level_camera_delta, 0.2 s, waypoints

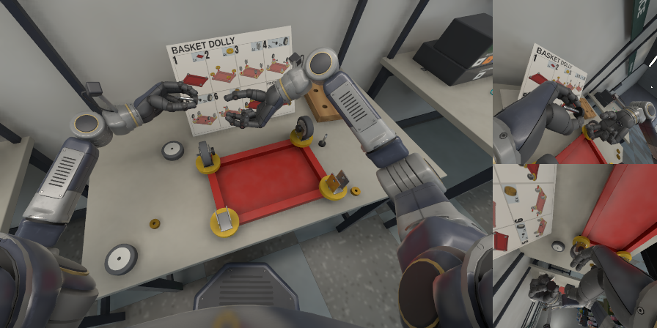R -42 376 418, -100 0 0, 0 99 -12, 40, tips 15 19 124, 24 74 126, 6 74 125, -10 40 66, -21 39 60. L -142 361 431, 99 15 0, -1 8 -100, 18, tips 15 -30 124, 23 -64 125, 6 -62 125, -10 -43 56, -22 -42 51. Base. Head 0 57. Camera 599, 0 84 54, 100 0 0

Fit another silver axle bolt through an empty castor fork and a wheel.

R500500500500500500501t500500500i500501500m500501500r500500500l500500500 L536509490500501487485t500484495i499508498m500509497r499499499l500500500 B500500500
